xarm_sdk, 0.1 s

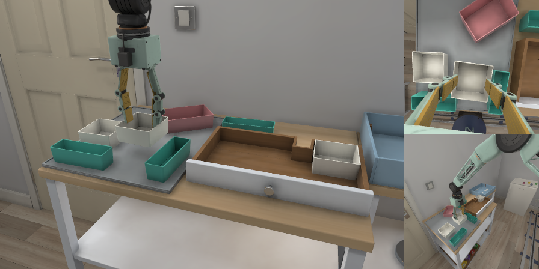R 934 41 126, 0 0 -100, -6 -100 0, 94. Base. Camera 147 -441 493, 85 31 -43, 34 -94 -1
arm.set_servo_cartesian([934.1, 40.5, 125.8, -180.0, -0.2, -3.4])
arm.set_gripper_position(453)
base.move(0.0, 0.0, 0.0)

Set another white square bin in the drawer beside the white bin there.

arm.set_servo_cartesian([933.5, 9.4, 155.8, -180.0, -0.2, -2.9])
